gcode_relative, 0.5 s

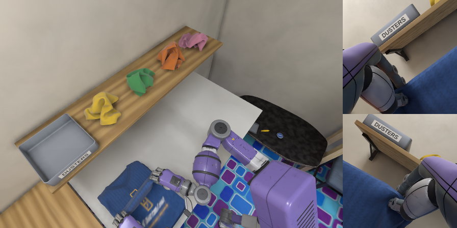R 588 -81 995, 71 -12 -69, 68 -12 72, 0, tips 24 45 122, 22 61 127, 5 55 125, -13 49 121. L 663 91 994, 68 -23 -69, -66 22 -72, 1, tips 12 -33 123, 21 -48 125, 4 -49 127, -13 -49 123. Base. Camera 457 99 1826, 16 -53 -83, -96 -29 0

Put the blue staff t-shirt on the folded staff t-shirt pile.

T1 G91 G1 X-13.2 Y5.2 Z-14.4 A0.1 B0.9 C0.0 S0.5
T2 G91 G1 X-12.7 Y4.9 Z-14.2 A0.6 B1.3 C0.0 S0.5
